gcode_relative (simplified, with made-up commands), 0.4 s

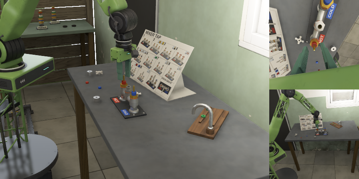R 763 -114 107, 0 0 -100, -33 -95 0, 38. Base. Camera 1260 -1302 616, -32 86 -40, 93 35 0

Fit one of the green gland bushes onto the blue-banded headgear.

G91 G1 X58.4 Y-9.4 Z12.9 A0.0 B-0.1 C10.1 S25.3
